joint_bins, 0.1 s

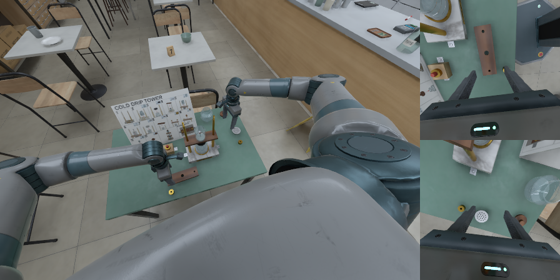R joints 57 56 -81 97 -110 75 -48, 561 -383 109, 0 0 -100, 100 0 0, 84. L joints 65 23 -105 118 57 -80 4, 403 50 97, 0 0 -100, -99 12 0, 83. Torso joints 794. Base. Camera 117 -32 804, 46 -23 -86, -44 -90 0

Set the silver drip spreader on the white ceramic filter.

123 130 127 124 127 121 123 168 128 128 128 128 128 128 128 164 128 128 128 128
